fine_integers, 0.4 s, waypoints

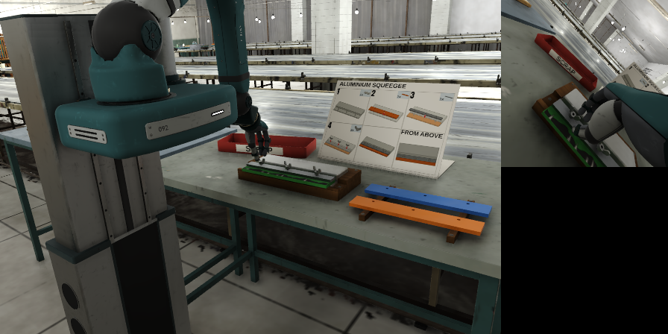R -39 485 100, -3 14 -99, -17 98 14, 19, tips 16 30 123, 21 67 126, 4 60 122. Base. Camera 657 -434 460, -59 74 -33, 79 61 -6
-3927,48460,9959,2646,-31091,-2177,1857,1581,3011,12349,2097,6715,12554,442,6021,12191,0,0,0

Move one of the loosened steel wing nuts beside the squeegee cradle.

-5569,50691,9965,3035,-31152,-1030,2486,1527,2743,12381,2094,6708,12556,457,6604,12534,6,0,-4
